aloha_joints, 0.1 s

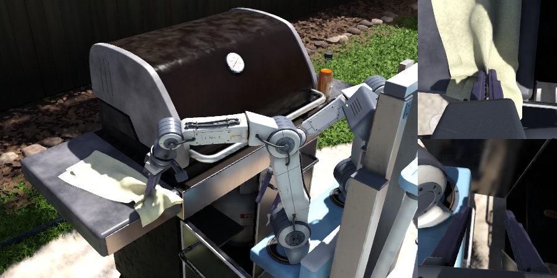R joints -56 -11 137 38 30 116, 410 140 758, 0 56 -83, 100 -1 0, 52. L joints 53 4 87 16 73 -46, 584 479 905, 38 6 -92, 17 -99 1, 3. Torso joints 373. Camera -244 1031 1673, 62 -59 -52, -69 -72 0
[0.923, 0.070, 1.516, 0.285, 1.276, -0.796, 0.04, -0.969, -0.189, 2.391, 0.672, 0.531, 2.031, 0.65, 0.373]

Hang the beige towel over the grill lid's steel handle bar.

[0.923, 0.071, 1.497, 0.284, 1.293, -0.790, 0.00, -0.969, -0.198, 2.378, 0.650, 0.548, 2.057, 0.65, 0.397]
